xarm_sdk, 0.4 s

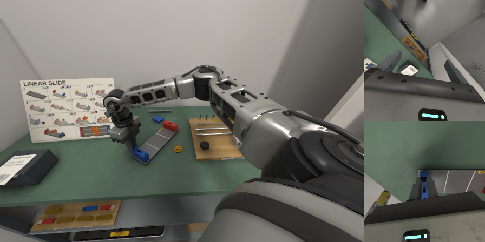R 501 -146 64, 0 0 -100, 50 -87 0, 15. L 420 262 301, 0 0 -100, 0 100 0, 110. Base. Head -43 36. Camera 104 -60 447, 59 -55 -59, -68 -73 0
right.set_servo_cartesian([500.9, -146.1, 63.8, -180.0, -0.1, 29.9])
right.set_gripper_position(115)
left.set_servo_cartesian([420.1, 261.7, 301.1, -180.0, 0.0, -179.9])
left.set_gripper_position(850)
base.move(0.0, 0.0, 0.0)
head.move(-42.9, 36.0)

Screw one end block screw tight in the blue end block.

right.set_servo_cartesian([500.8, -146.3, 63.4, -180.0, 0.0, 83.5])
base.move(-0.1, 0.0, 0.0)
